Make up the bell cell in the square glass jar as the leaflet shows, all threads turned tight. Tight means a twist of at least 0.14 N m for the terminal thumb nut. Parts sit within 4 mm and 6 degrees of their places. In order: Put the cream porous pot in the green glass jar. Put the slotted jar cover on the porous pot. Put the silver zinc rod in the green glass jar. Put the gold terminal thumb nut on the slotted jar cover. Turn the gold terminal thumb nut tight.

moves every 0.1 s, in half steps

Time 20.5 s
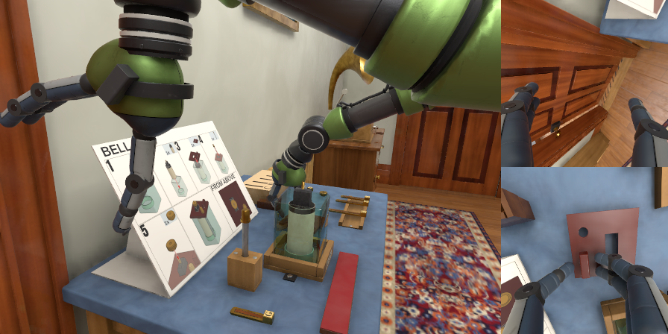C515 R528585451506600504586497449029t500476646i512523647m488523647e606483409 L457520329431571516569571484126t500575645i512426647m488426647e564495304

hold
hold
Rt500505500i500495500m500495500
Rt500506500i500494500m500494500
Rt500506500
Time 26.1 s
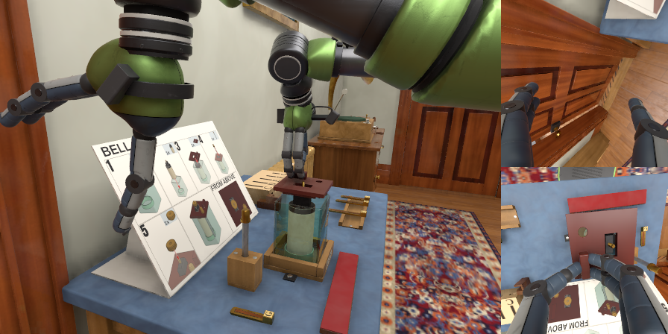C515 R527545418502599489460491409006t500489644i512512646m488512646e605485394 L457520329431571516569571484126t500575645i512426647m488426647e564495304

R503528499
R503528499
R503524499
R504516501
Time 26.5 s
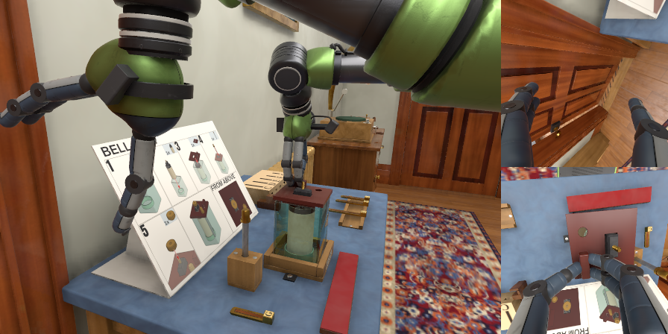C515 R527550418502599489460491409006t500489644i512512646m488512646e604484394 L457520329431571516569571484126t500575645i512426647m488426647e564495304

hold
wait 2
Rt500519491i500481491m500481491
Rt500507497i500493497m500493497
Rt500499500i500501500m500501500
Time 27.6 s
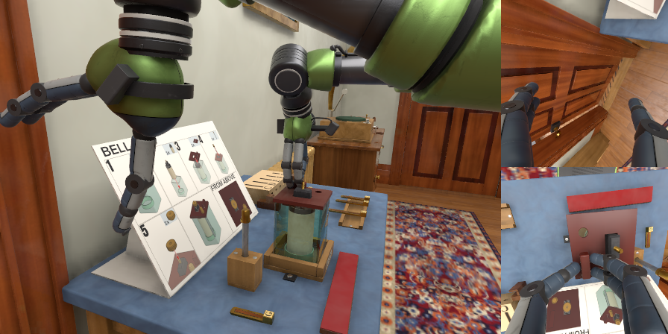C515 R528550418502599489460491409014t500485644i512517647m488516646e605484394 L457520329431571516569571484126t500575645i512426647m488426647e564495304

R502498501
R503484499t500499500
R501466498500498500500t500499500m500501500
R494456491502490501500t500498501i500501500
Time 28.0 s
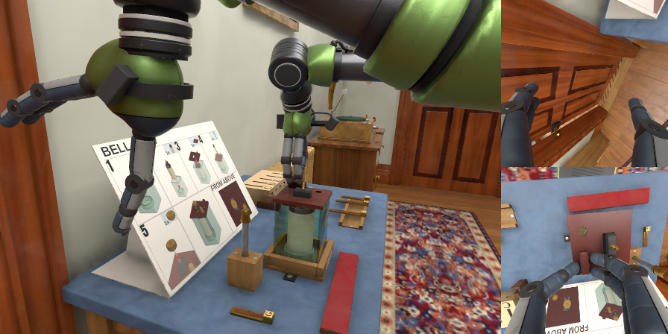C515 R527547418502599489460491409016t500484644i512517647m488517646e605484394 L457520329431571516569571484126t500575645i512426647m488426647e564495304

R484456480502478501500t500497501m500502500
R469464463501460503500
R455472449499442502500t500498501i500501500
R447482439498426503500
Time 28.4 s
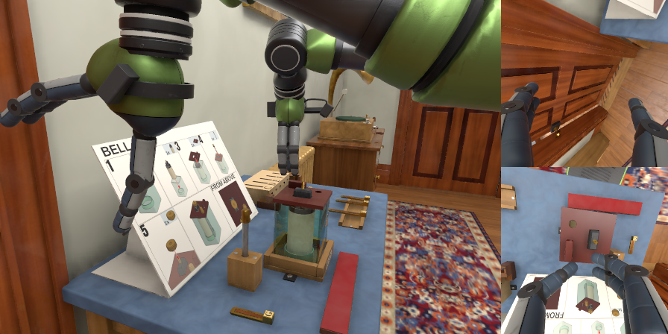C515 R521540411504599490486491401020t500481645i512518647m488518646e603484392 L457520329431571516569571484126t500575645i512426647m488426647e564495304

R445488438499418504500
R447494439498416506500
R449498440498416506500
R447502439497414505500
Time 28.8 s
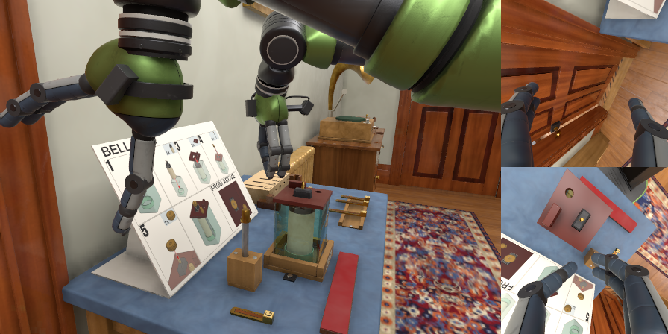C515 R511539400506599492536490407020t500481645i512518647m488518646e601483388 L457520329431571516569571484126t500575645i512426647m488426647e564495304

R445506438497416505500
R444510439497422505500
R449516443497434505500
R464526457498452503500
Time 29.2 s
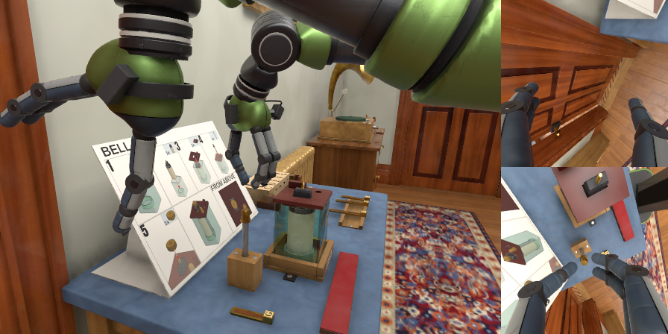C515 R502541389508599493573489433020t500481645i512518647m488518646e597480385 L457520329431571516569571484126t500575645i512426647m488426647e564495304

R479530474498472503500
R493532488499486502500
R499526494
R503518499
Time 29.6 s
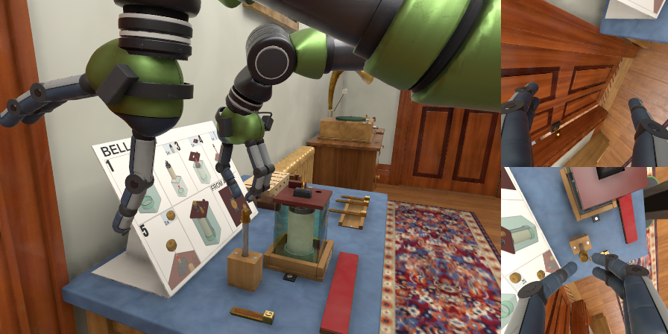C515 R499546387509599494579489440020t500481645i512518647m488518646e595478384 L457520329431571516569571484126t500575645i512426647m488426647e564495304

hold
hold
hold
hold
R503518499
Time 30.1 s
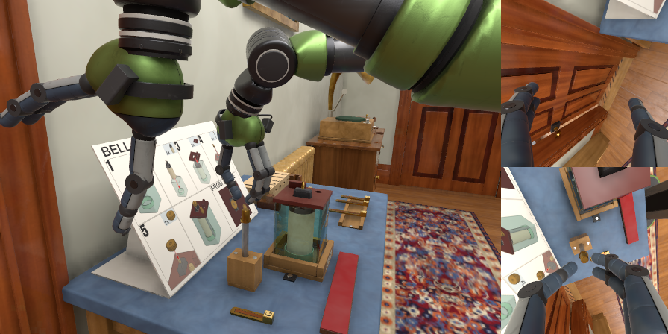C515 R499547387508599494579489440020t500481645i512518647m488518646e595478384 L457520329431571516569571484126t500575645i512426647m488426647e564495304

R503536499
R503546499
R503544499
R503530499
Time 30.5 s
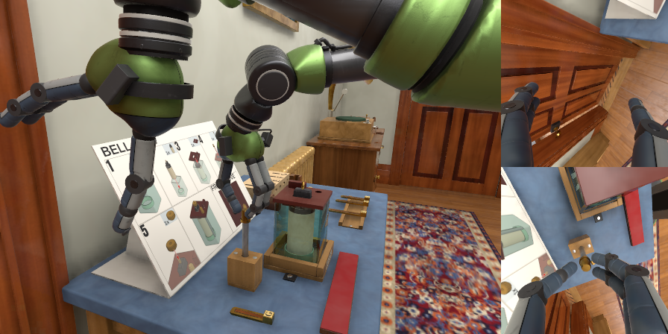C515 R500554387509599494579489440020t500481645i512518647m488518646e593477384 L457520329431571516569571484126t500575645i512426647m488426647e564495304

hold
hold
hold
Rt500504500i500496500m500496500
Rt500505500i500495500
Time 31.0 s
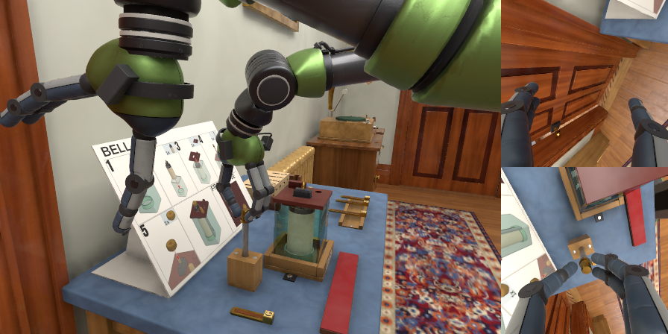C515 R500555387508599494579489440017t500482646i512517647m488517646e593476384 L457520329431571516569571484126t500575645i512426647m488426647e564495304

Rt500505500i500495500m500496500
Rt500505500i500495500m500496500
Rt500505500i500495500m500496500
Rt500505500i500495500m500496500
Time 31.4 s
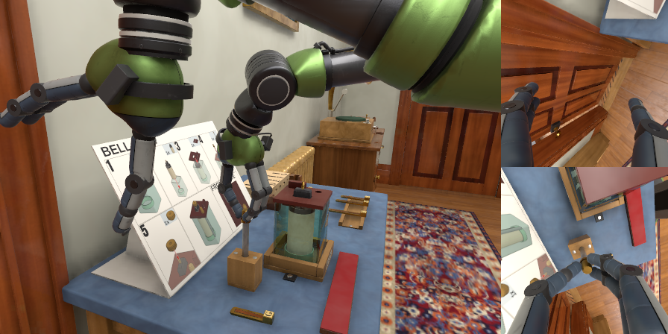C515 R499555387508599494579489440007t500488646i512512647m488513647e593476384 L457520329431571516569571484126t500575645i512426647m488426647e564495304

Rt500501500i500495500m500495500
Rt500503499i500498499m500498499
Rt500509496i500494497m500494497
Rt500515493i500491496m500491496
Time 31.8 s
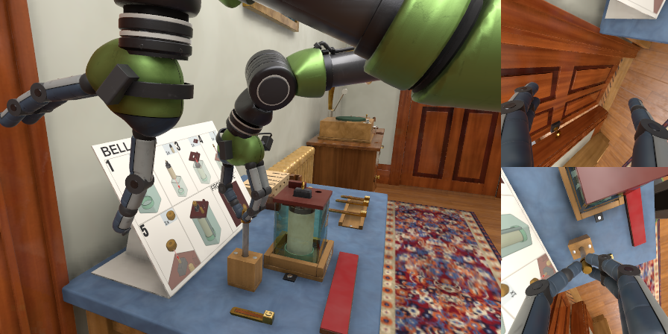C515 R500555387508599494579489440004t500489645i512510646m488512646e593476384 L457520329431571516569571484126t500575645i512426647m488426647e564495304

R502498501t500515492i500490495m500489495
R502480501t500515493i500489495m500488495
R502458501
R502434501t500513494
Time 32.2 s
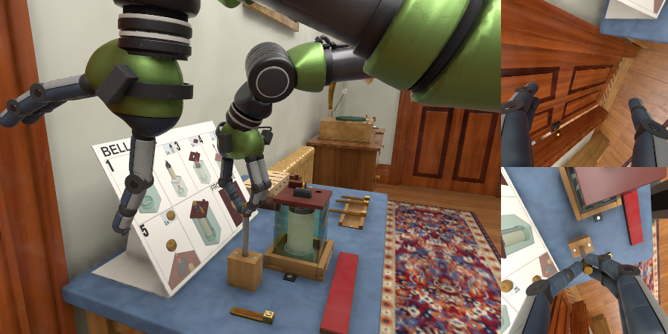C515 R499551387508599494579489440003t500490645i512509646m488512646e593477384 L457520329431571516569571484126t500575645i512426647m488426647e564495304

R503414502499504502500
R518402509500520500500
R537394520500536500500
R562392533500548500500
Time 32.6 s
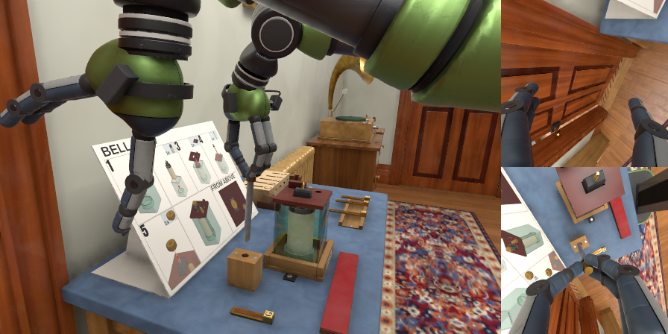C515 R503534389507599492571490430002t500491645i512508646m488512646e597480384 L457520329431571516569571484126t500575645i512426647m488426647e564495304

R583392545500552500500
R597396552501548498500
R607402559499542497500i500492497m500487495
R612416562499534497500
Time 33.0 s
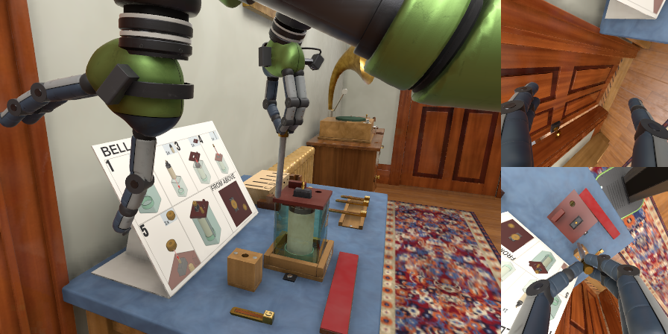C515 R519516398504599491549490413002t500491645i512508646m488512646e606486387 L457520329431571516569571484126t500575645i512426647m488426647e564495304

R614432563499528497500
R601462557501518498500
R584494548501512498500
R557522530
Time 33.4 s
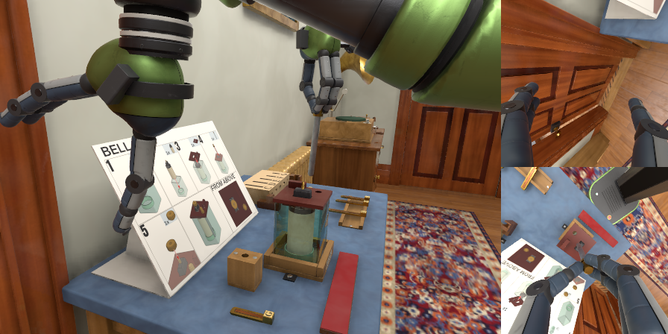C515 R534509407503599490539490409002t500491645i512508646m488512646e617491389 L457520329431571516569571484126t500575645i512426647m488426647e564495304

R532538516
R513538506
R506530502
R503518499
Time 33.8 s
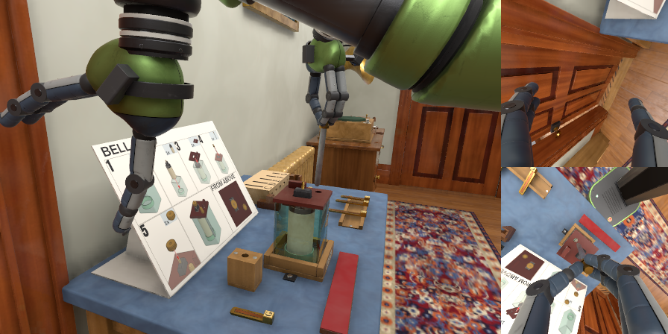C515 R538516409503599490538490408002t500491645i512508646m488512646e622493390 L457520329431571516569571484126t500575645i512426647m488426647e564495304

hold
R503502499500500500500
hold
R503500502
hold
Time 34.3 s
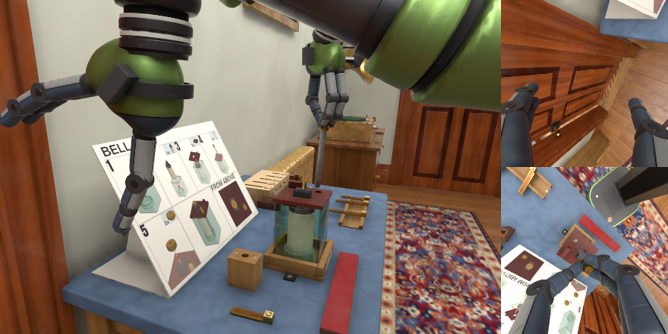C515 R538516409504599490538490408002t500491645i512508646m488512646e622493390 L457520329431571516569571484126t500575645i512426647m488426647e564495304

R504504512496500499500
R504506519491500499500
R505506525488500500500
R504506524488500500500
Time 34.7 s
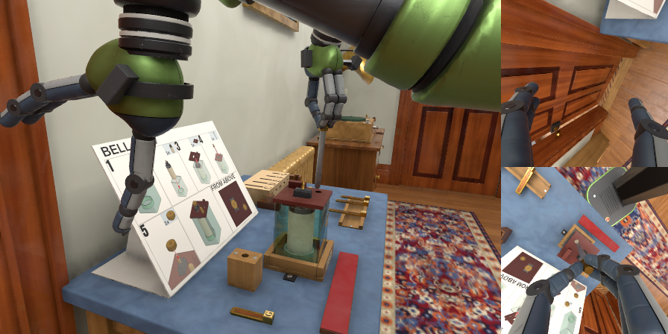C515 R538517412504599485538485409002t500491645i512508646m488512646e622492391 L457520329431571516569571484126t500575645i512426647m488426647e564495304

R503504517
R504502508496500499500
Rm500486494
hold
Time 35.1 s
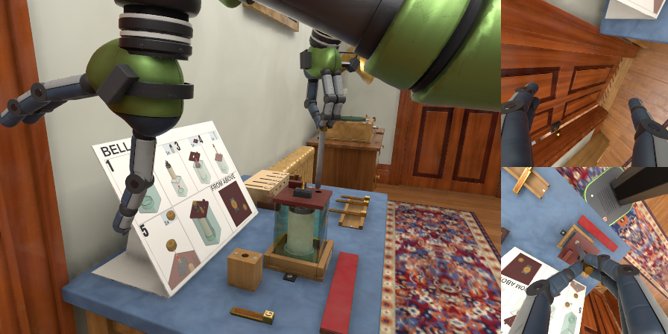C515 R538517413505598483538482409002t500491645i512508646m488512646e621492392 L457520329431571516569571484126t500575645i512426647m488426647e564495304

R503500499
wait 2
R505504503
R509508504
R509512504
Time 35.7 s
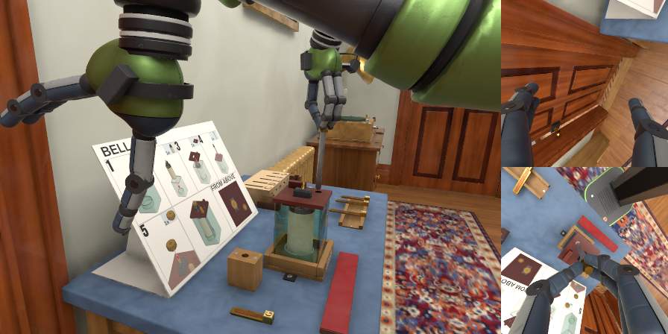C515 R539518414505598483538482409002t500491645i512508646m488512646e622492392 L457520329431571516569571484126t500575645i512426647m488426647e564495304

R506514502
R504514501
R504514501
hold
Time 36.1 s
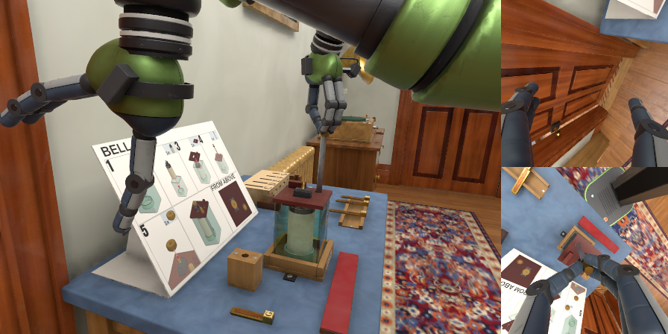C515 R539520414505598483538482409002t500491645i512508646m488512646e623493392 L457520329431571516569571484126t500575645i512426647m488426647e564495304

hold
hold
hold
R501510498501500498500
R498522496502500497500
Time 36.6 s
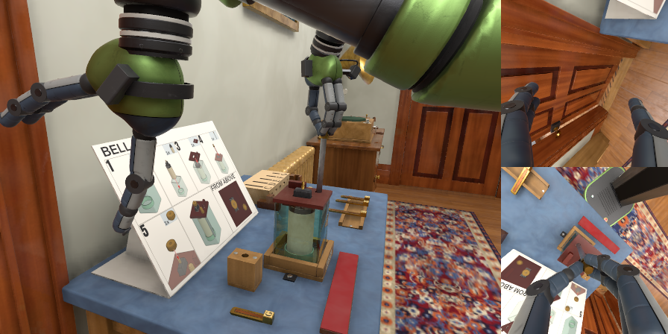C515 R539522414505598483538482409002t500491645i512508646m488512646e623493392 L457520329431571516569571484126t500575645i512426647m488426647e564495304

R498534496
R498542496
R501562498501500498500
R503582499
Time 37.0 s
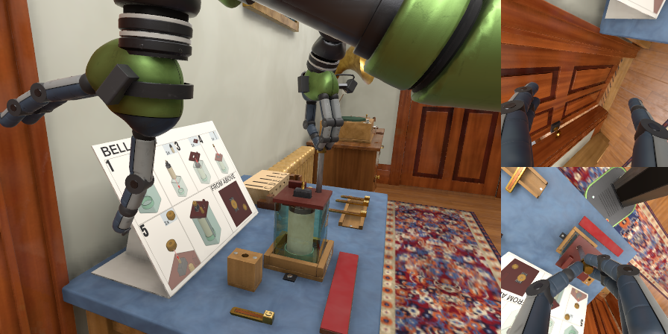C515 R538530413507598484538482409002t500491645i512508646m488512646e623493392 L457520329431571516569571484126t500575645i512426647m488426647e564495304

R503594499
R503592499
R503574499t500512495i500493497m500485493
R504556501
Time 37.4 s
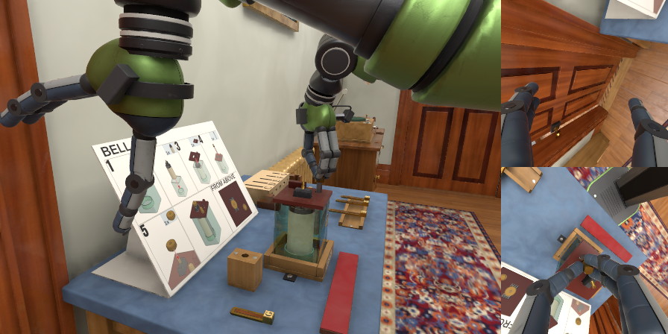C515 R538545413508598484538482409002t500491645i512508646m488512646e626494391 L457520329431571516569571484126t500575645i512426647m488426647e564495304

R503538499
R503528499
R503516499
hold
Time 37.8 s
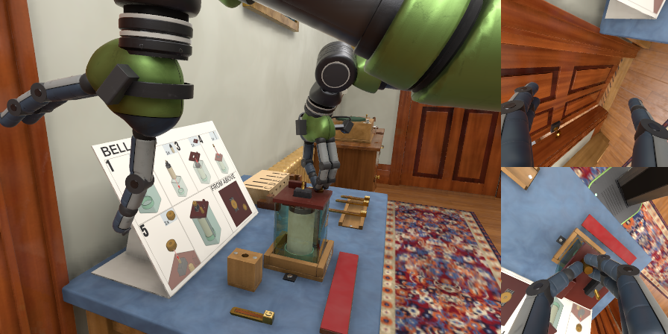C515 R538550413507598484538482409002t500490645i512508646m488511646e626494391 L457520329431571516569571484126t500575645i512426647m488426647e564495304

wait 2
R502502501t500506498i500496499m500493497
Rt500501500i500499500m500499500
Rt500498500i500502500m500501500
Rt500497500i500503500m500502500
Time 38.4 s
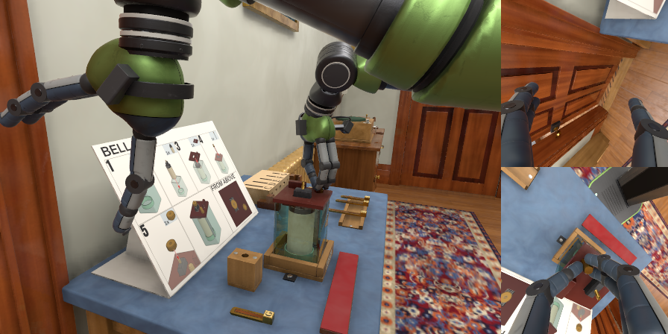C515 R538550413507598484538483409004t500489645i512509646m488513647e626494391 L457520329431571516569571484126t500575645i512426647m488426647e564495304

Rt500496500i500504500m500503500
Rt500491500i500510500m500508500
Rt500486500i500518500m500516499
Rt500486500i500518500
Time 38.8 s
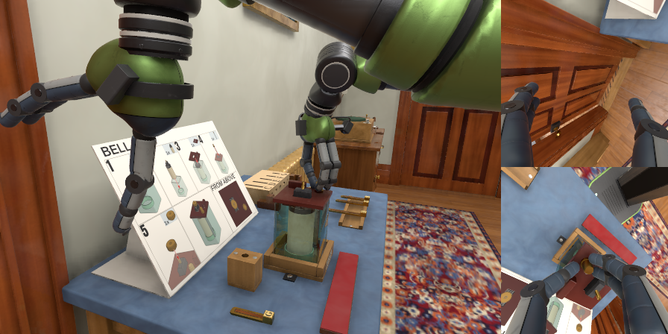C515 R538550413507598484538482409019t500482645i512517646m488520647e626494391 L457520329431571516569571484126t500575645i512426647m488426647e564495304

Rt500487500i500510500m500507500
Rt500490500i500502500m500501500
R504494501t500492501m500498501
R504476501t500494501
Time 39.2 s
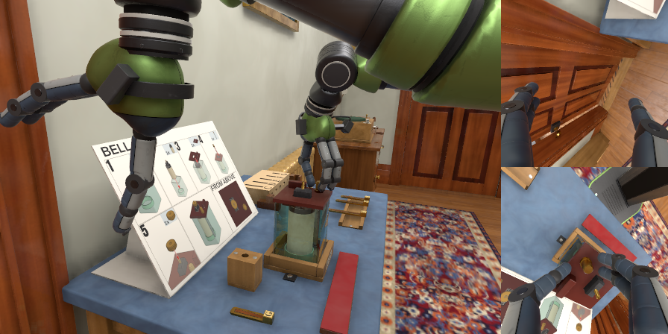C515 R538549413507598484538483409039t500470645i512527646m488527646e626494391 L457520329431571516569571484126t500575645i512426647m488426647e564495304

R506462506500502500500t500498501
R511456517502504501500t500503500
R523470541502510501500t500505500
R539496571503518502500
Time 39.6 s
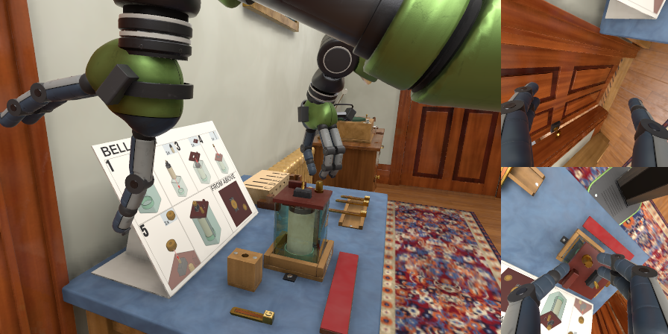C515 R540543416506599485536483408039t500470645i512526646m488526647e627494392 L457520329431571516569571484126t500575645i512426647m488426647e564495304

R551522598506530502500
R560544613509538501500
R564556621511544502500
R564564621513548502500
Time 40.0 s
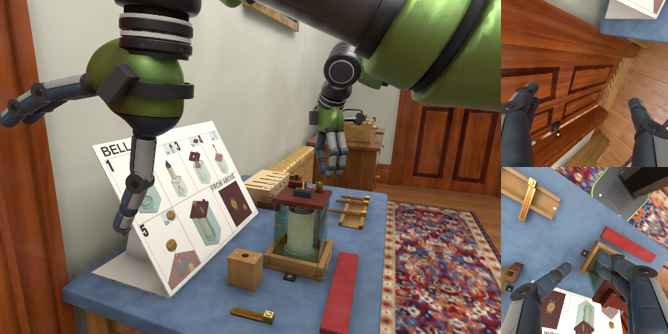C515 R549548435502599487516487402036t500473645i512526646m488526647e631495394 L457520329431571516569571484126t500575645i512426647m488426647e564495304

R562570620513550502500
R562576617514548500500
R557576609513544499500
R552574599510536499500
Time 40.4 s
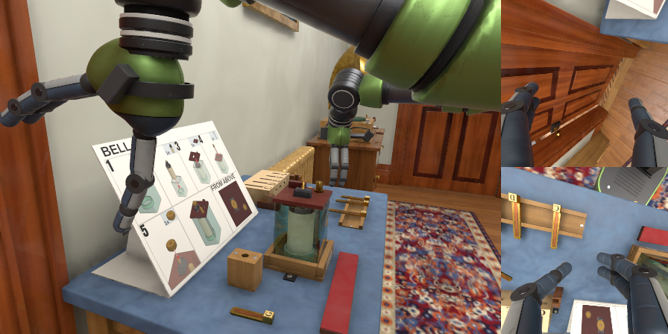C515 R559561455499600494487494401036t500473645i512526646m488526647e631495398 L457520329431571516569571484126t500575645i512426647m488426647e564495304

R540564577507526500500
R528552552506516499500
R516534527506510499500
R508518513
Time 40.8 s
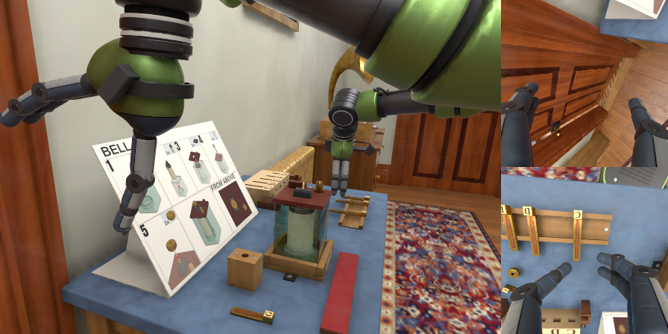C515 R564571466500600497475497403036t500473645i512526646m488526647e629493403 L457520329431571516569571484126t500575645i512426647m488426647e564495304

hold
hold
hold
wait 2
R499502497
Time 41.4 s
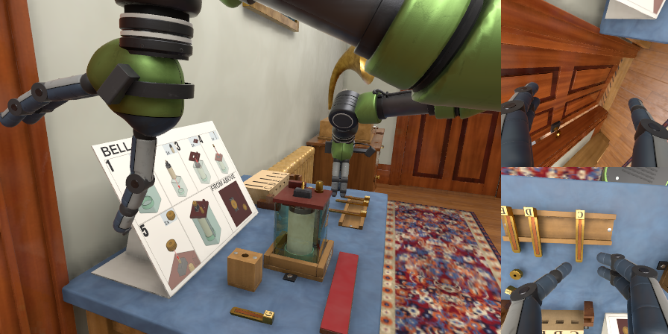C515 R565571467500600499474499404036t500473645i512526646m488526647e629493403 L457520329431571516569571484126t500575645i512426647m488426647e564495304

hold
hold
hold
B501499500
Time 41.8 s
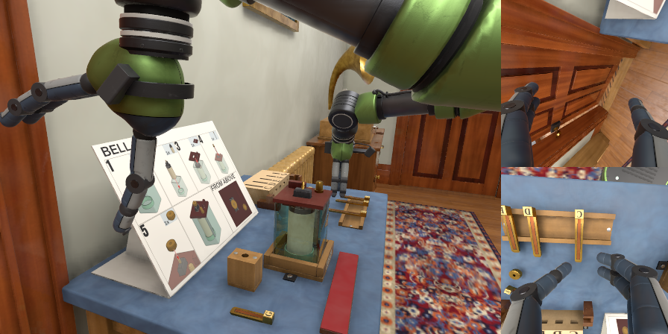C515 R564571467500600499474499404036t500473645i512526646m488526647e629493403 L457520329431571516569571484126t500575645i512426647m488426647e564495304

B506494500
B514483500
B524472500
B532463500
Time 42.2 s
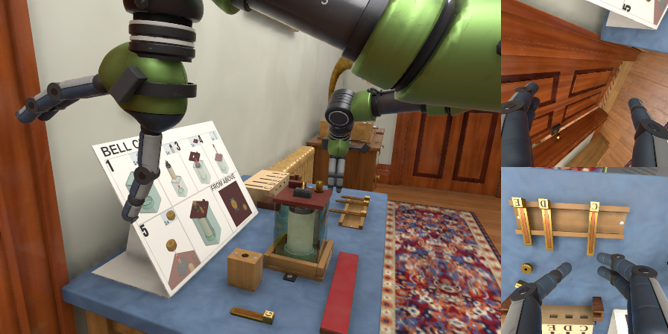C515 R564570477499600499474499404036t500473645i512526646m488526647e628493412 L456520339431571516569571485126t500575645i512426647m488426647e563495313

B536458500
B535458500
B532462499
B526470499
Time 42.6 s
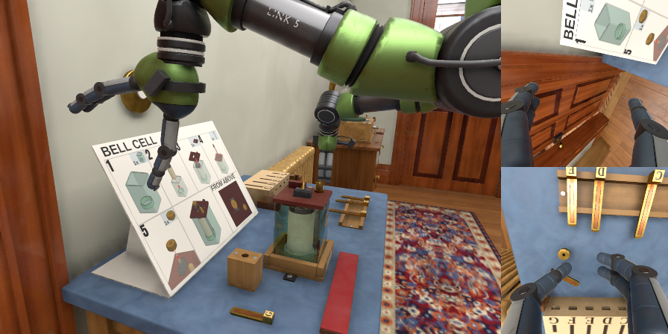C515 R563572503500600498473498404036t500473645i512526646m488526647e627493435 L455520366431571516569571484126t500575645i512426647m488426647e562495336

B517481500
R500494488 B506492500
hold
hold
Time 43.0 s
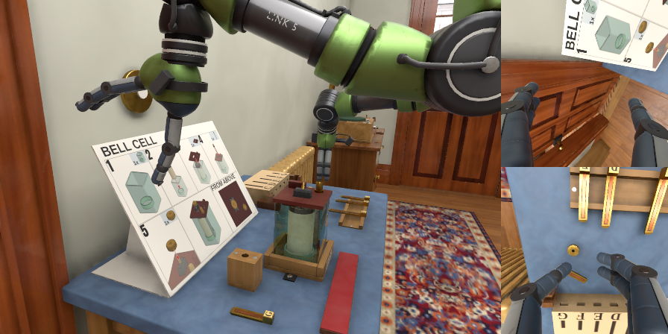C515 R563571506500600499474499404036t500473645i512526646m488526647e627493442 L455520368431571516569571484126t500575645i512426647m488426647e562495343

hold
hold
hold
hold
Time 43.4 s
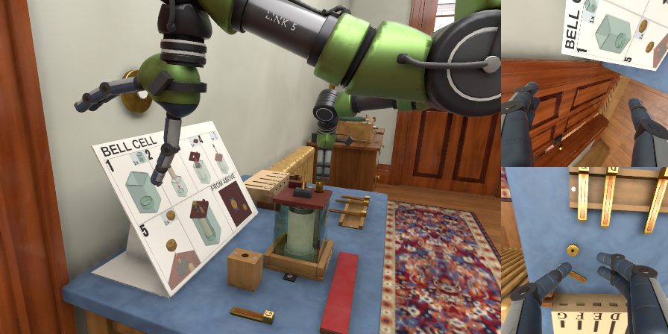C515 R562571506500600499473499404036t500473645i512526646m488526647e626493442 L455520368431571516569571484126t500575645i512426647m488426647e561495343

hold
hold
hold
hold
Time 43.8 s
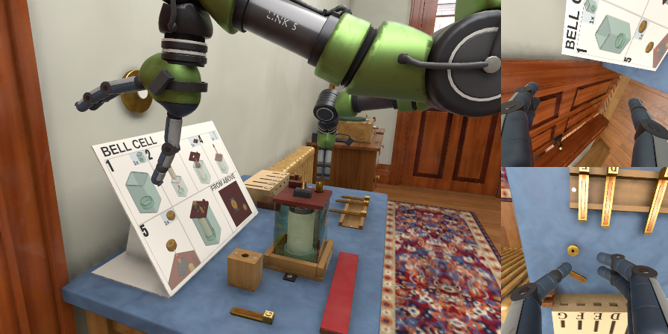C515 R563571506500600499473499404036t500473645i512526646m488526647e627493442 L455520368431571516569571484126t500575645i512426647m488426647e562495343

hold
hold
R505512508500502500500
R510524514500504500500
